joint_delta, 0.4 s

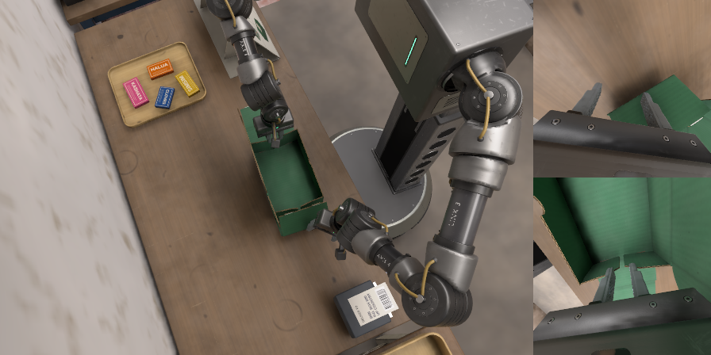R joints 74 5 -113 96 -67 -19 93, 407 -52 84, 1 0 -100, 100 -4 1, 26. L joints 61 53 -111 120 -34 -45 5, 381 277 68, 30 -14 -94, 73 -61 32, 69. Torso joints 868. Base. Camera 557 523 1325, -6 -34 -94, -94 34 -6

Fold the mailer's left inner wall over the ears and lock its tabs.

R490500493483509498485502 L563429468525424431355501 T498 B500500500
